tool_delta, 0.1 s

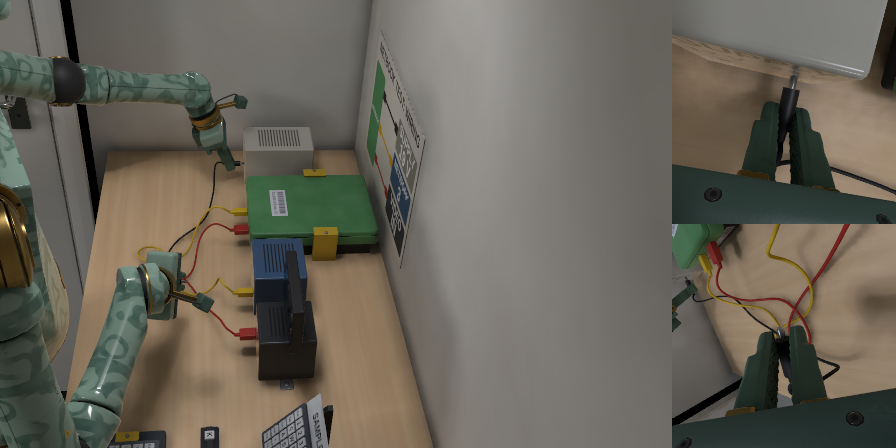R -204 952 964, 12 64 76, -2 77 -64, 11. L -164 1018 1432, 37 93 5, 14 0 -99, 11. Base. Camera 1064, 5 64 77, 100 -8 0

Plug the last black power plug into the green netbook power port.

R500500500500500500489 L507500502500500500489 B500500500
